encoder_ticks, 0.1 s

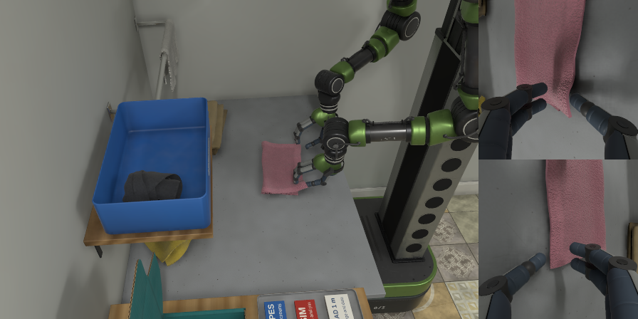R joints -34 -24 102 11 -75 28, 328 -60 38, 59 18 -78, 80 -7 59, 30, tips 0 -24 146, 12 23 146, -12 23 147. L joints -15 -23 102 6 -81 4, 360 132 39, 58 -17 -80, -80 7 -59, 29, tips 0 24 146, 12 -22 147, -12 -22 147. Torso joints 722. Base. Camera 574 1041 1001, -1 -73 -68, -100 4 -3
1661,1773,3204,2172,1198,2366,30,0,-24,146,12,23,146,-12,23,147,1881,1783,3206,2118,1122,2098,29,0,24,146,12,-22,147,-12,-22,147,722,0,0,2048

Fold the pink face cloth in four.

1648,1751,3271,2173,1151,2388,36,0,-27,146,12,26,146,-12,26,147,1878,1757,3276,2119,1074,2106,35,0,27,146,12,-26,147,-12,-26,147,722,0,0,2048
